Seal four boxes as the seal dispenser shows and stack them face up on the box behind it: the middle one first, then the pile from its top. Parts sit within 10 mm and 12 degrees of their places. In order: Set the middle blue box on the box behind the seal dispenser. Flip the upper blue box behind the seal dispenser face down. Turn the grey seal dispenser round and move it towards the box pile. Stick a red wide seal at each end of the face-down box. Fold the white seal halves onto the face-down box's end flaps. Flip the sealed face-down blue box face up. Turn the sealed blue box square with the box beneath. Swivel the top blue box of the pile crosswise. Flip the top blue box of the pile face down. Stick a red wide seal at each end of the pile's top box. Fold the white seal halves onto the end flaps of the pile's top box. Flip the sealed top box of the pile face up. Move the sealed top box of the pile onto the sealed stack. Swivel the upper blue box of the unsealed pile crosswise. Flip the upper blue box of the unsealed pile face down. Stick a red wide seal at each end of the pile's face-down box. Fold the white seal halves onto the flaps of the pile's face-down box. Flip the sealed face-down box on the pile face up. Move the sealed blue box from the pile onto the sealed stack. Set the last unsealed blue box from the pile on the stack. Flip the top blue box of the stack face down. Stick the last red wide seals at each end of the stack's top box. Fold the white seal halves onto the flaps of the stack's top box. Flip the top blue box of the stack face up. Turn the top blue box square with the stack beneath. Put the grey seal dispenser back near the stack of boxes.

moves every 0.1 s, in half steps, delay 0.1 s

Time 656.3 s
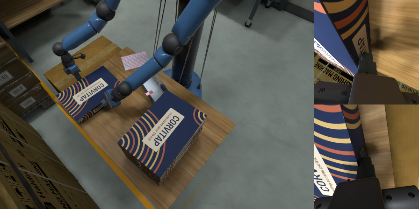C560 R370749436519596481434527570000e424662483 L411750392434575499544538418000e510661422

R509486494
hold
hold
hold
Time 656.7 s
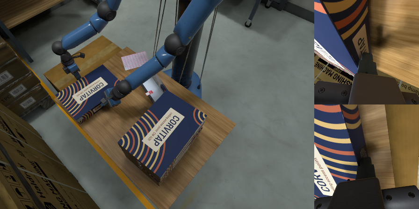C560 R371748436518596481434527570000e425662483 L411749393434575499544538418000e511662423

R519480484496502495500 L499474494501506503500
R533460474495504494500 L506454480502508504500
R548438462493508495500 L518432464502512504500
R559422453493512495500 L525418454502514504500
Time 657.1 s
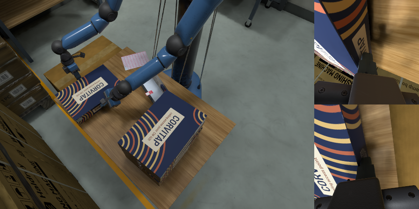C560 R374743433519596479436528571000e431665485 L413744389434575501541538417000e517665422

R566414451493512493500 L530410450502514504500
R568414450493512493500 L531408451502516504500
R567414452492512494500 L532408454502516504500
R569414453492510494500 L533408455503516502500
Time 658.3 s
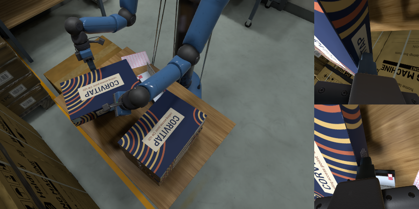C560 R416693407517593467460537584000e451672484 L441690353437575521514538409000e525661403

R596448452492514497500 L559452460500516500500
R601456453494514498500 L562466460502516501500
R603466452494516498500 L565478462502514501500
R603474452494516498500 L567486463499514502500
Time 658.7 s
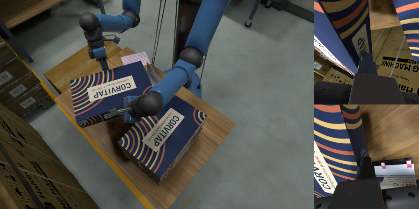C560 R436684398513593465470538588000e457672481 L455681342440576526505536407000e528656394

R605484453494516498500 L567496466500516500500
R607490454494516498500 L567500466500516500500
R607494454493514500500 L569506467500514500500
R606498456493514500500 L569510470500514500500
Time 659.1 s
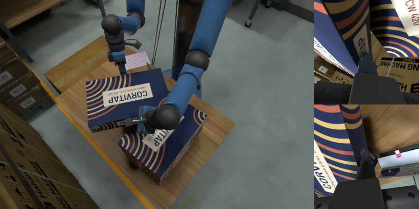C560 R458682390508592463481538591000e464671478 L470681332443576530496534406000e533652386

R604502455494516498500 L571512471500516500500
R603504457494516498500 L570512473500516500500
R599506459494514498500 L566516475501514498500
R588510464492512497500 L560518480501512498500
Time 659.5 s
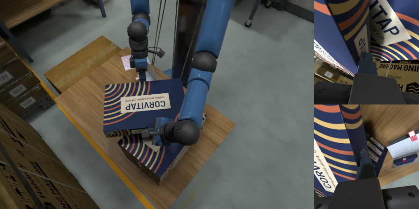C560 R480685382503592462492538592000e472670473 L485684323446577534487532406000e538647379

R560512473493508500500 L542518492501508498500
R530512484493504500500 L522518503501506498500
R510504492494502498500 L508514506
R501500498 L502506504
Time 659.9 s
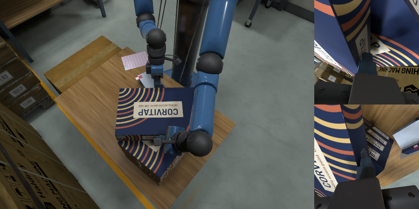C560 R491689378502592460497540592000e475669473 L492688319448578535483530406000e540645377

R500498507 L501500496
R500496517 L503496485
R499494523 L504492481
R498490520 L503490485
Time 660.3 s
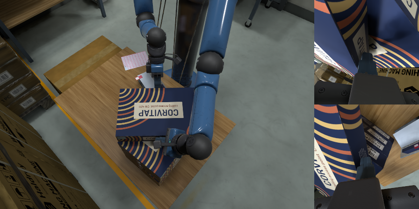C560 R491688381502591459497541591000e475670475 L493688316448577536482532407000e540640373

R499492512 L501492491
hold
hold
hold
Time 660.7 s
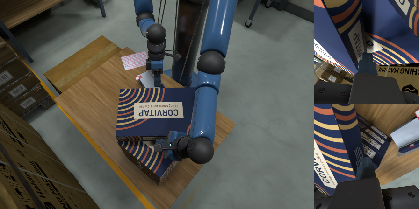C560 R491687383502591459497541591000e475671476 L493687315448577536482532407000e540639372

hold
R493484495501504496500 L511496495501492503500
R485468490505512489500 L526490491499482504500
R473450479508522478500 L547480484498470506500
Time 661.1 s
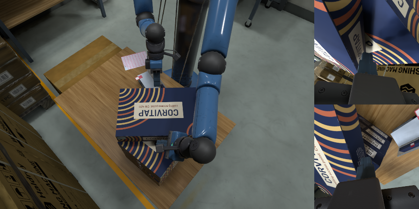C560 R489683381505592461505539592000e474670473 L497686313444577531490531405000e542641373

R462440464512532469500 L566472482500460507500
R453450445513538463500 L577464490500452510500
R448468430514540461500 L579462501500450510500
R445484425517540461500 L577466514502452511500
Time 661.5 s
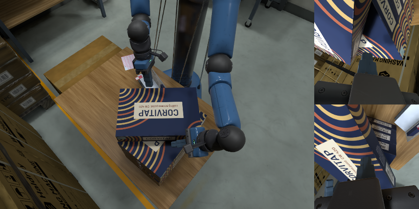C560 R480674370518592466536526590000e468662458 L511679312432573511518531407000e553653383

R442492429517540461500 L573468528504454512500
R439496436517540461500 L570474543505454513500
R439498444516540460500 L566480555507456515500
R437498454517540461500 L559488565510458514500
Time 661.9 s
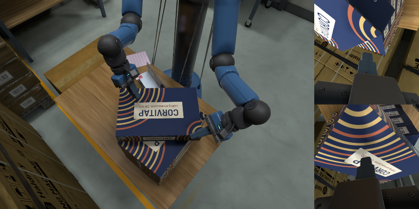C560 R467673356537588470566498575000e457652446 L527673320426566488546537419000e561665400

R435498465519538462500 L552498572511458515500
R435502475519538462500 L544508577513458516500
R436508480519538462500 L539514580514460515500
R437512486521538463500 L534516582514462515500
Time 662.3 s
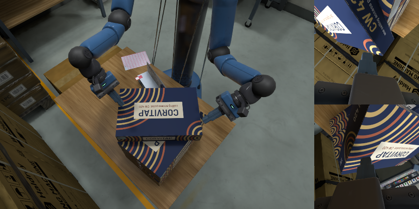C560 R453674349553579470579466551000e446644441 L538674337426560470564550441000e561674424

R441514491518534466500 L525516576514466515500
R456514494513524475500 L516514557512474511500
R473510496509516484500 L511510537508484506500
R487506498505508493500 L508506517503492502500
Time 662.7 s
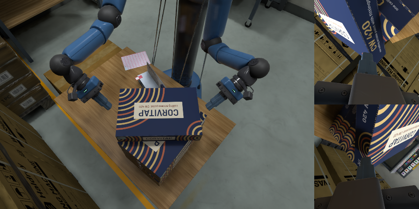C560 R442676348562571467578445530000e438639440 L542677350428557459570559460000e556676441

hold
hold
hold
hold
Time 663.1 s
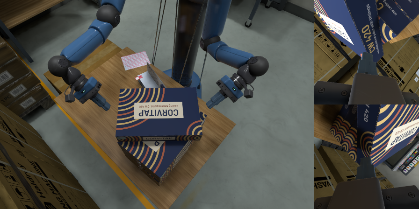C560 R442677348562571467578445529000e438639440 L542677350429556459570560461000e556676442

hold
hold
hold
hold
R503512502501502498500 L496512499
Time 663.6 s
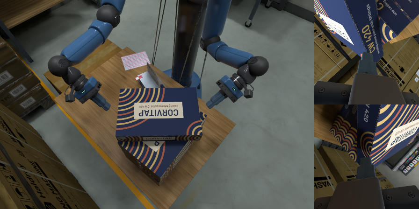C560 R442677348562571467578445529000e438639440 L542677350429556459570560461000e556676442

R509526504 L490526500500502500500
R518542502 L483542500
R522552500 L480552501
R523544501 L477544501
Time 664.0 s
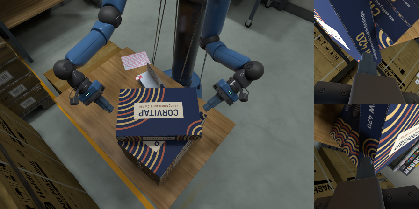C560 R445685348563570467578444529000e440641441 L539686350428556459569560460000e554676445

R523528501 L476528500
R520512502 L480512501
R516500501 L486500500
R514490500 L487490501
